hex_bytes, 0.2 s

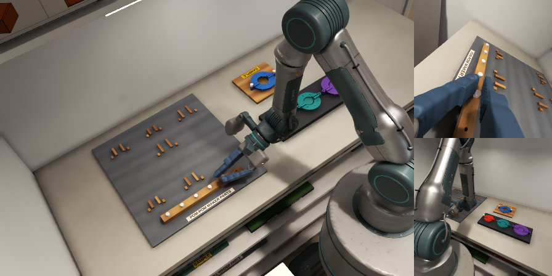R -74 1020 651, -78 49 -40, -55 -22 81, 10. Base. Camera 1074, -9 78 61, 99 11 0

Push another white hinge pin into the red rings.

8CB83775B800800800EBA800800800
